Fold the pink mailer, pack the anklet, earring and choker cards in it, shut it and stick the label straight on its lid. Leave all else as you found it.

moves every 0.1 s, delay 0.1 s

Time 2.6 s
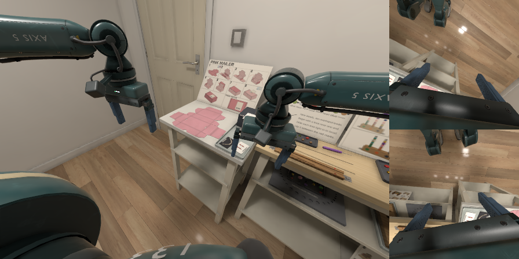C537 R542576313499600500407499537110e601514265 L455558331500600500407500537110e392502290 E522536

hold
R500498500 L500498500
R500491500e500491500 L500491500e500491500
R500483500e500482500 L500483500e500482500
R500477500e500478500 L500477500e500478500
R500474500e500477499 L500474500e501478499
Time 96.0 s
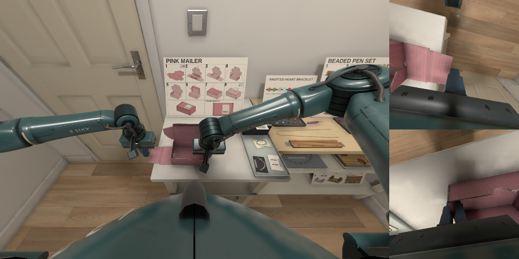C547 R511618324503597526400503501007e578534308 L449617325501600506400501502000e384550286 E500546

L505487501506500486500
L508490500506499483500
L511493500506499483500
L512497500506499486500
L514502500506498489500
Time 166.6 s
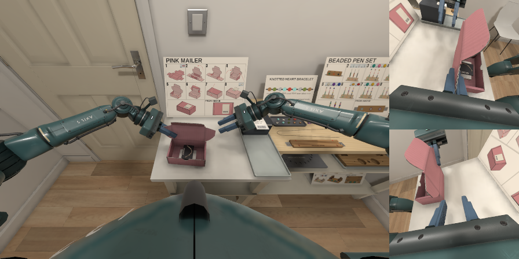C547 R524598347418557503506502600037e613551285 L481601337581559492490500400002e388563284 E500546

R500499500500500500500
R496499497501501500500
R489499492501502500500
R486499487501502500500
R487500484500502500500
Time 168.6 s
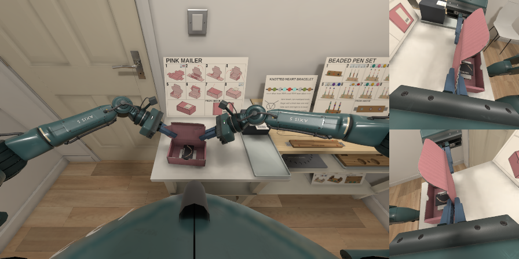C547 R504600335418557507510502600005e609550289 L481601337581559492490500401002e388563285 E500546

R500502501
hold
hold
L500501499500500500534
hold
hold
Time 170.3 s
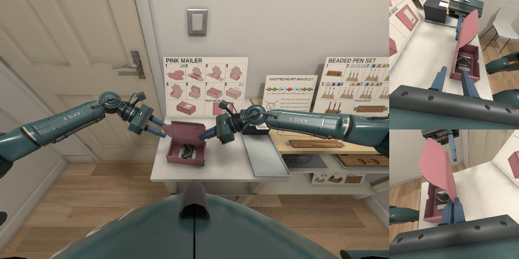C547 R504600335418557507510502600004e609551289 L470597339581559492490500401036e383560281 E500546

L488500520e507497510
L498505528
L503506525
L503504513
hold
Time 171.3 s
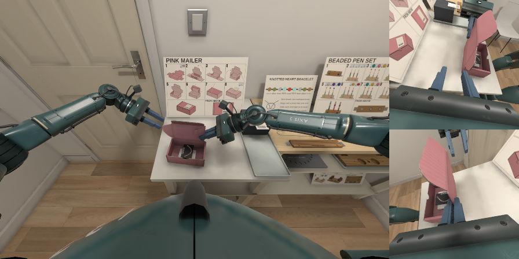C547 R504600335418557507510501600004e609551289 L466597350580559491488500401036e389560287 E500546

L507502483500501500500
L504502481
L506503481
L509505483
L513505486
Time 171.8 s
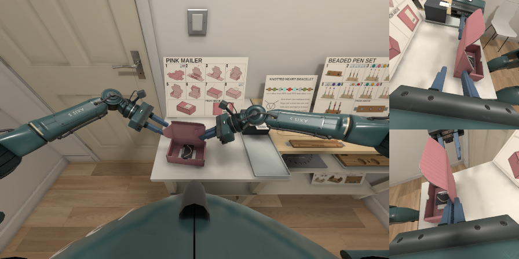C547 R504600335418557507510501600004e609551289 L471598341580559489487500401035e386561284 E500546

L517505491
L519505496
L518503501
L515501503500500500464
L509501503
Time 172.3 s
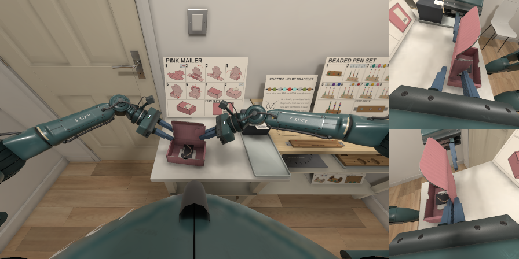C547 R504600335418557507510502599004e609551289 L479600337580559489486500401036e388563285 E500546

L504501501
hold
hold
L500501500
L501502500
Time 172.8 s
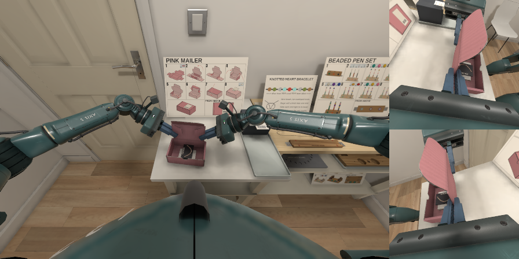C547 R504600335418557507509501600004e609551289 L482601338580559489486500401004e389563286 E500546

hold
hold
R502499497500500500516
R505497494e505494496
R512494494 L500502501
R519492496
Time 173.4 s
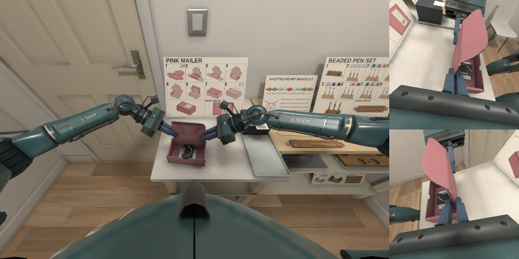C547 R505600334418557507509501600016e610550288 L482601338580559488486500401004e390563286 E500546

R522492496
R521492499499500499517
R514491511499500497500
R507490525500500494500
R503490531499500492500 L499502500
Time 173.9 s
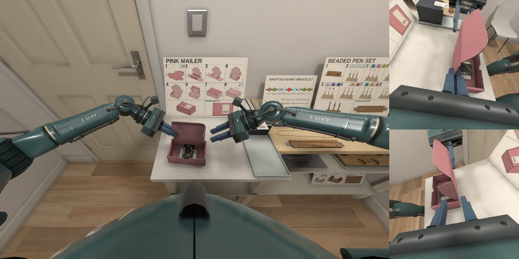C547 R515595335419559507510502599037e615547283 L482601338580558489486500401004e389564286 E500546

R501489529499500491500
R492485519499500488500
R482481508499500485500e474467523
R478479503499500484500
R478479502499500484500
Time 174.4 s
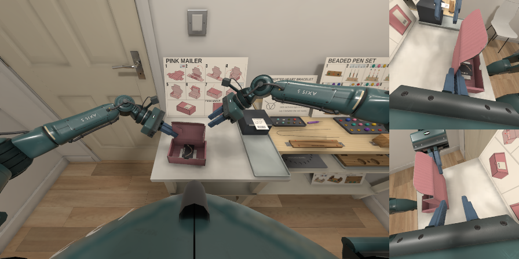C547 R512587346432574505510502600037e605536294 L482601338580558489486500401004e389563286 E500546

R478481502499500484500
R477483501498500484500
R476484501498500484500
R477485501499500485500
R486491501500500490500
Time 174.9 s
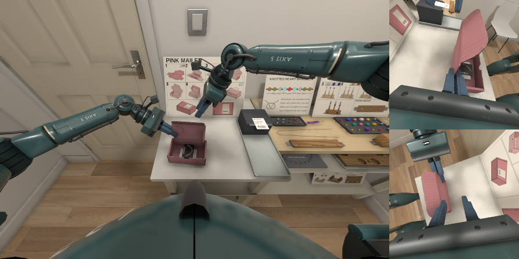C547 R500577347457590502510502599037e585520303 L482600338580558489486500401004e389563286 E500546

hold
R500500500
R500500500
R499501499
R500504493499500501500
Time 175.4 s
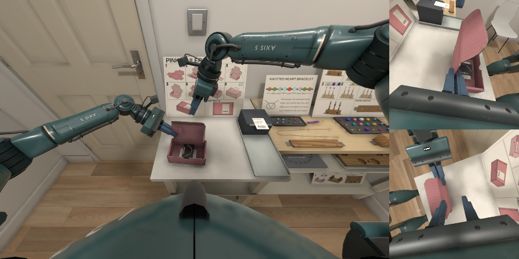C547 R496574347466594502510501599037e578516305 L482600338580558489486500401004e389563286 E500546

R500507486
R499508481
R498508480500499500500
R498512483e504497498
R499516486499500500493
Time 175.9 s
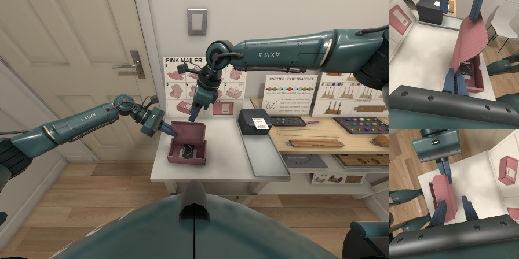C547 R495578339465594502510502600037e581517304 L482600338580558489486500401004e389563286 E500546

R499517491496500500500
R500517497493500501500
R500515499488500501500
R500512498483500501500
R499509498481499502500
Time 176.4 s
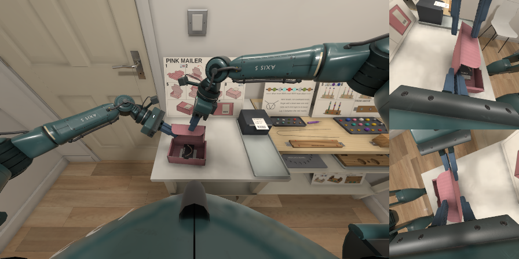C547 R495586335464593492510512599030e581521305 L482601338580558489486501401004e389563286 E500546

R499507498482499502500
R500505499488500501500
R500502500
hold
hold
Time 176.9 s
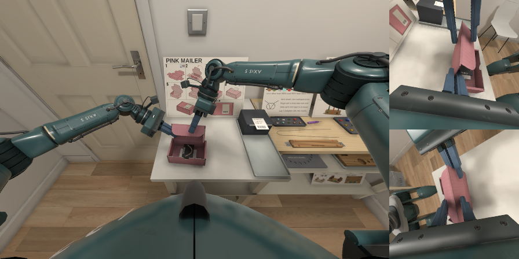C547 R495589334462587469508537593030e577529308 L482601338580558489486500401004e389563286 E500546

hold
L499502497499500500540
R500501500501500500500 L499502494499500500540
R500502498504500500500 L498502491500500500540
R499502496506500499500 L498500492500500500540
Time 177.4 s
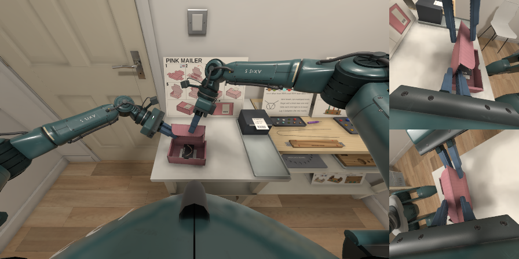C547 R495589334462587470508536593030e577529308 L482601336581558489486499401014e389564285 E500546

R499502496504500499500 L499499493500500500540
L499500493500500500540
R500501500 L499501493500500500540
L499500493500500500540
L499500492500500500540
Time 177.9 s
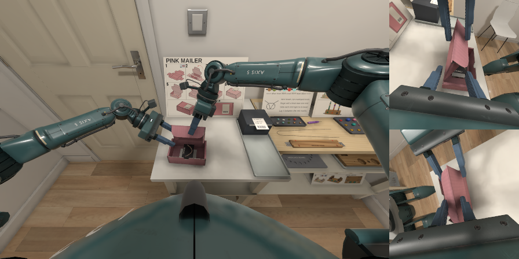C547 R495589333463589474509531595030e578528307 L481601333581558489487500401055e386563283 E500546

L498500492500500500536
L498501493
L499500493
L499500493e496496497
L498503494
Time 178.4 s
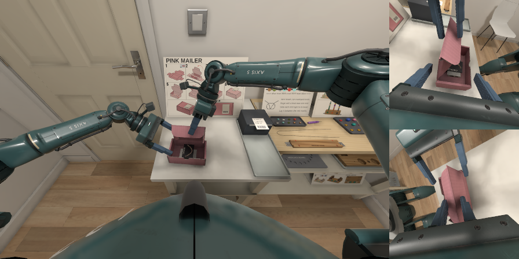C547 R495589333462589474509531595030e578528307 L480601328581558489486500401104e384563280 E500546

L499514496
L500527498
L500534500
L500532500500500501487
L500521501
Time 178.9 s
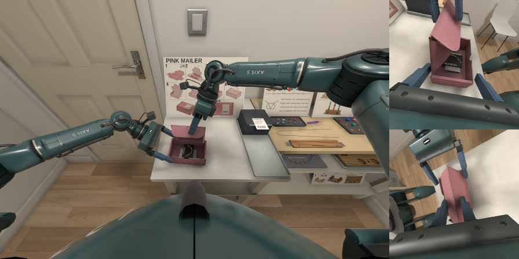C547 R495589333462589474509531595030e578528307 L480611326581558489486500401104e384566279 E500546

L501509503500500500500
hold
hold
hold
R499503494509500500500
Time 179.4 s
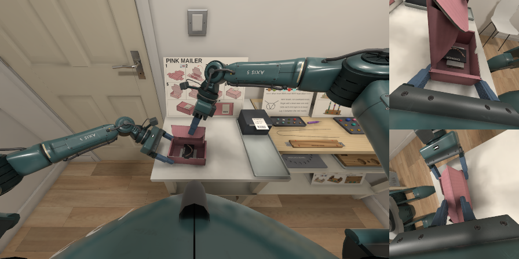C547 R495589333463589474509531595030e578528307 L480616327581558489486500401092e386568279 E500546

R498506488517500499500
R498508486519501498500
R498510486519501498497
R498512487519500498508e497475494
R498514487518500498500
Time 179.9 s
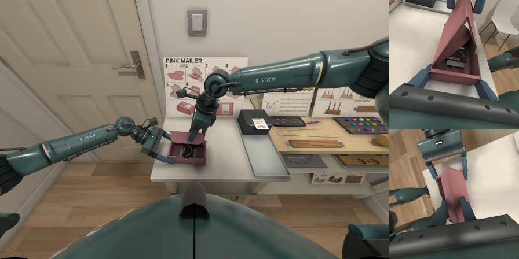C547 R494592327465594500510504599030e582520304 L480616327580558489486500401092e386568279 E500546

R499515488515500498500
R499515490512500499500
R499513492
R499512492499500500500
R499511492491499500490
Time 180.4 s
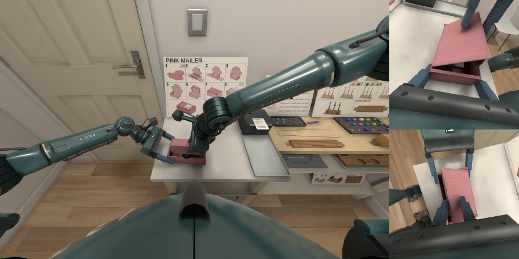C547 R493599321467591523510479597030e577512303 L480616327580558489487500401092e386568279 E500546

R499510493486499501500
R499511495482500502500
R500513495481500502500
R500510502490500501500
R501504508500500500509
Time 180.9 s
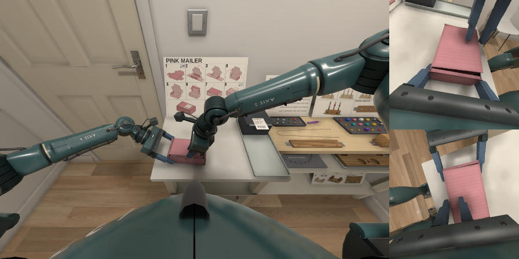C547 R493604318465594501510503600020e579520305 L480616327580559489487500401093e386568279 E500546

R500502506
R500504503
hold
hold
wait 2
R501490501
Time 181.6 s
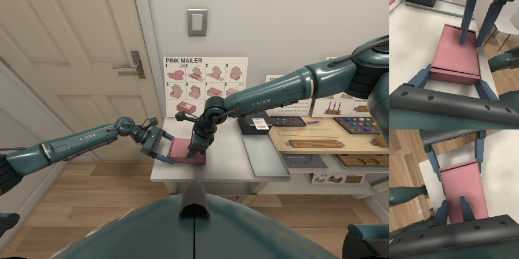C547 R493606320465594501510502600028e579522306 L480616327580559489487500401092e386568279 E500546

R505478501501500499512
R516475499507502497500e511473488
R530480498512504495500e514467483 L500500501
R538484500514505493500e519469480 L504500508500498500500
R541487503514505493500e520475479 L508500516500496500500
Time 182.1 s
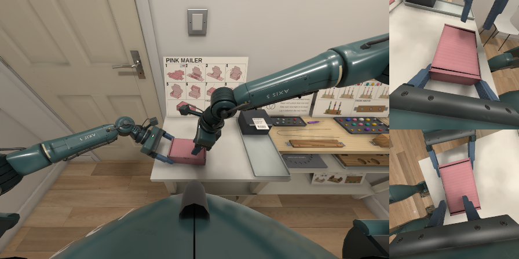C547 R500597320469594511512492599040e584512301 L480616327580558489486500401092e386568279 E500546

R543491505514503493500e524485480 L509500519500494500500
R544495507514501493500e533500481 L509500519500494500500
R545498510513500493500e538516482 L509500519500494500500
R545500512513500493500e542528481 L508500518500495500500
R545500512513501493500e541530478 L505500511500497500500
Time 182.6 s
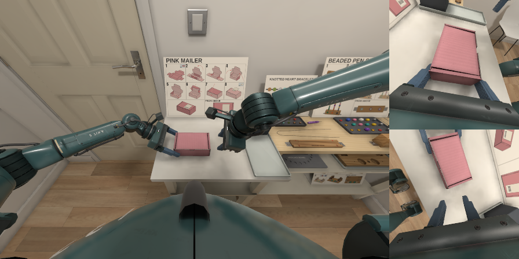C547 R524592323482591537514465593040e600508290 L485616337581558497496500400092e390569284 E500546

R546500512513501493500e539530473
R546499513513501493500e536530469
R546500513513501494500e534529464 L500500500
R545500512513500494500e528528462
R546500512513500493500e524527460
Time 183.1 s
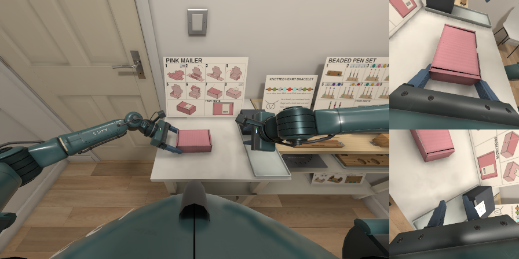C547 R549592330493581559510442581040e621525274 L486616339581558499499500400092e392570285 E500546

R546500513514501493500e522524458
R543500512513501494500e517521460
R526500506508500496500
R509500502
hold
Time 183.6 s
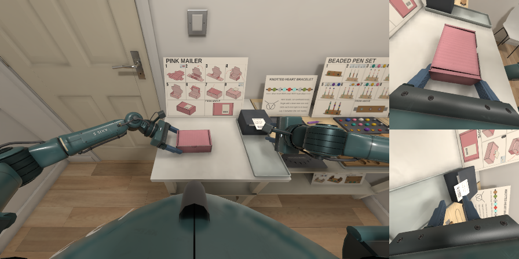C547 R571592336501566575503425566040e631537254 L486617339581558499499500400092e392570285 E500546

hold
R500509512
R500516523500499500500
R500514525
R500507520
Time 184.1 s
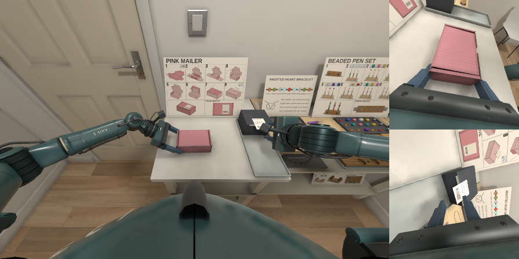C547 R571596341501566575502425566040e629537258 L486617339581558499499500400092e392570285 E500546

R500503517
R500501516
R501500510
hold
R500500500
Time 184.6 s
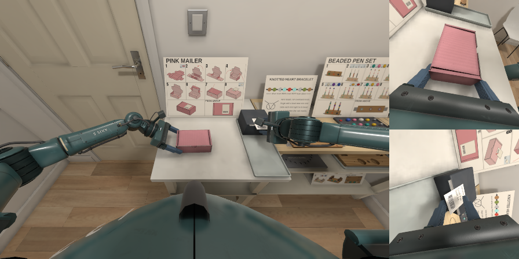C547 R571598349501566575502425566040e627536264 L486617339581558499499500400092e392570285 E500546

R500500500500500500460
hold
hold
hold
hold
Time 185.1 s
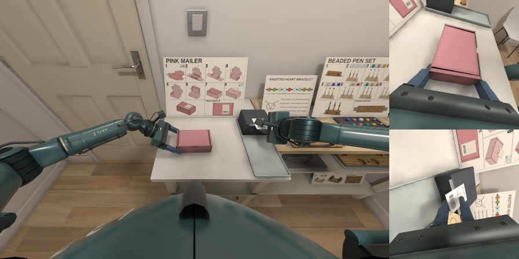C547 R571598349500566575502425566021e627537264 L486617339581558499499500400092e392570285 E500546

hold
hold
hold
hold
hold
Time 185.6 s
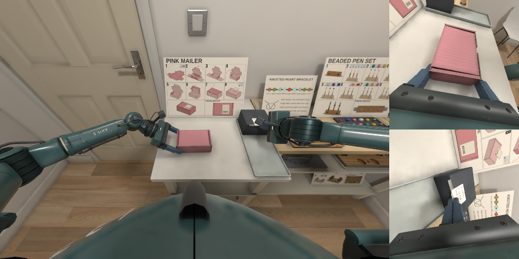C547 R571597349501566575502425566000e627536264 L486617339581558499499500400092e392570285 E500546

hold
hold
R500492505
R500482509
R500473513e499489501
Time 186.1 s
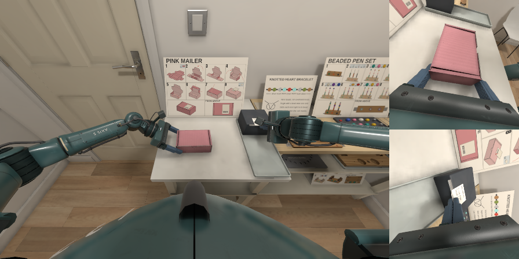C547 R571597350501567575502425567000e627536264 L486617339581558499499500400092e392570285 E500546

R498477510e498488503
R487482503e495490509
R473489497499499500500
R461495493
R455497491499499500500
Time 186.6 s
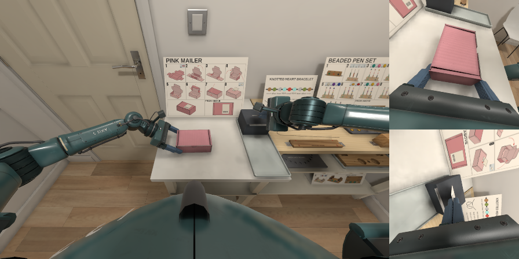C547 R566586353500566575502425566000e625530269 L486616339581558499499500400092e392570285 E500546

R453498489498499500500e475491535
R452499489498499500500e471490536
R452501489498499500500e466492536
R453505489
R454506490499499500500
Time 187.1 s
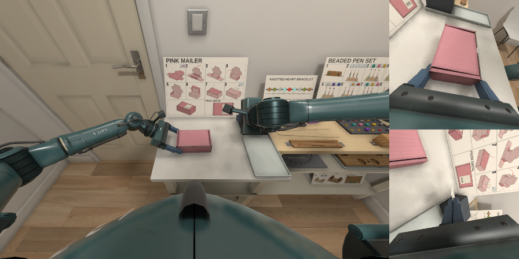C547 R540585347499569572500428569000e610526287 L486616339581558499499500400092e392570285 E500546

R454508490498499500500
R453508490498499500500
R453508490498499500500e454504525
R453508489e454502521
R456508490499499501500
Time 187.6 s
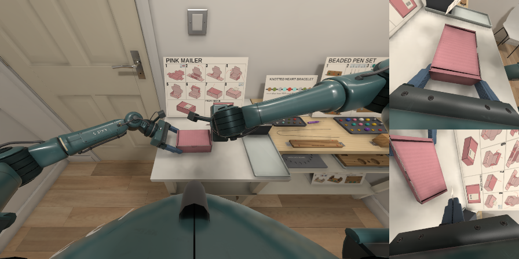C547 R515589341498571570499430571000e588528304 L486617339581558499499500400092e392570285 E500546

R473505494
R491501498499499500500
hold
hold
R501508499 L500500500500499500494
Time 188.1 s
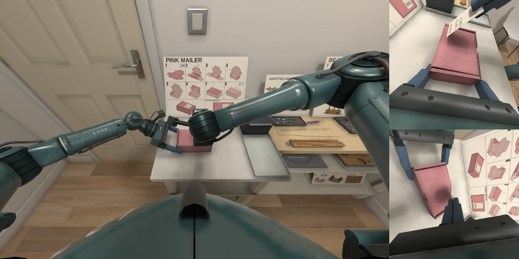C547 R502591339497572569499431572000e576529308 L486616339581558499499500400092e392569285 E500546

R502516497
R502517495
R500513493
R500512494
R500512495
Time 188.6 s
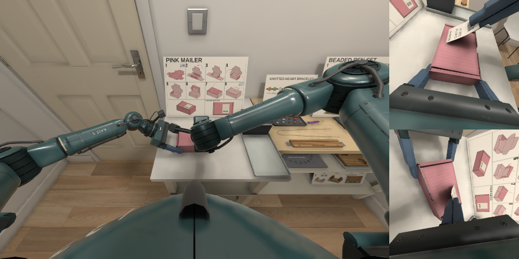C547 R503597337497572569499431572000e575533309 L486616339581558500500500400092e391569285 E500546

R500513496
R500512496500500500512
R500508498
hold
R500500500
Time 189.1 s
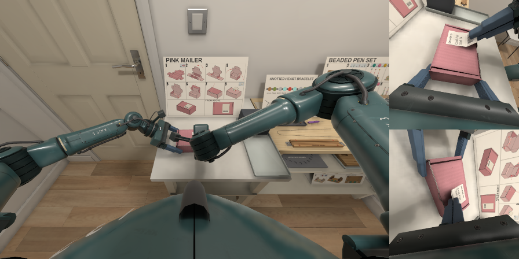C547 R503603335497572569499431572000e574537309 L486616339581558500499500400092e391569285 E500546

hold
hold
R500500499
R501499493
R501499486
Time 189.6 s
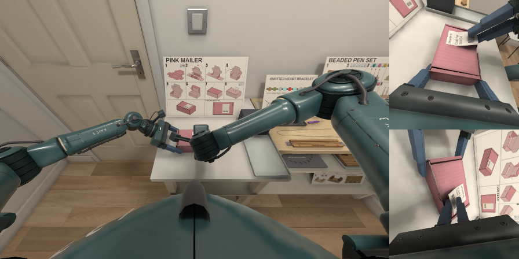C547 R503603334497572569499431572012e574537309 L486616339581558500499500400092e391569285 E500546

R500499484
R500499485
R500499490
hold
hold
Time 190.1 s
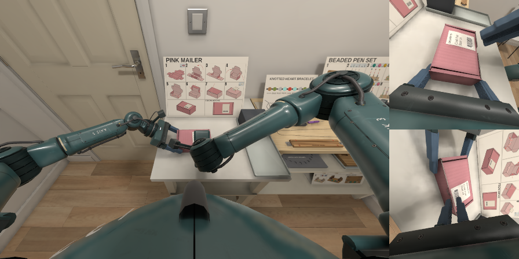C547 R503603327497572569499431572013e573538309 L486616339581558500499500400092e391569285 E500546

hold
R500499523496500500500e505493498
R499497544491500500500e510488497
R499497551490500500500
R499499545491500500500
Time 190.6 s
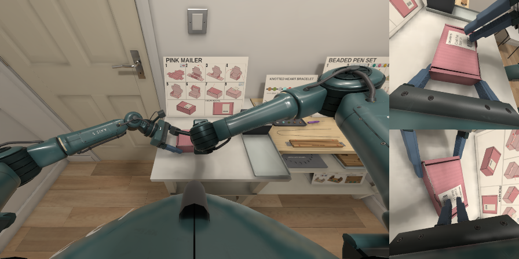C547 R503602339497578563499437578013e575535309 L486616339581558500500500400092e391570285 E500546

R499505530494500500500
R499509514
R500508504
hold
L500500499500501500500
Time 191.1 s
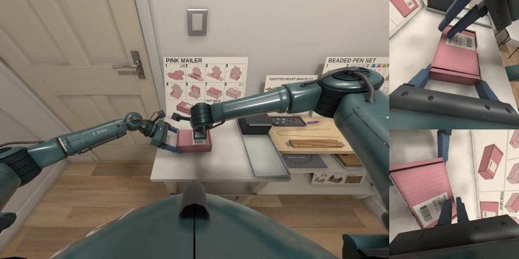C547 R502604350497582557498443582012e575536309 L486616340581558500500500400092e391570285 E500546

hold
R501504500
R501503495
R501502489
R501502483
R501503479 L500500502
R501503479
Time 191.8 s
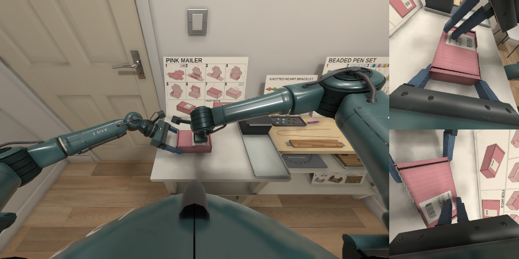C547 R503604345497582558499442582012e575536309 L486616339581558499498500400092e391570285 E500546

R501503479
R501503479
R501503480
R501502486
R500502494
